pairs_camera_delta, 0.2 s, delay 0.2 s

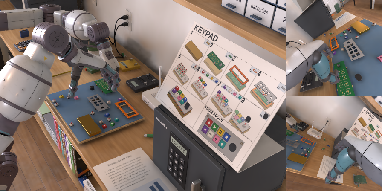R -172 -23 1214, -1 82 57, 92 -22 34, 119, tips 21 -14 152, 30 130 154, 6 130 155. L -160 -59 1735, -2 82 57, -62 -46 63, 36, tips 22 -19 141, 23 -97 143, 8 -54 92. Camera 1018, 1 -82 -57

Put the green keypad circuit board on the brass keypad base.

R: position x=+0 y=+0 z=+0 | L: position x=-3 y=+23 z=+15 grip=+1 thumb thumb_x=+0 thumb_y=+0 thumb_z=+0 index index_x=+0 index_y=+0 index_z=+0 middle middle_x=+0 middle_y=+0 middle_z=+0
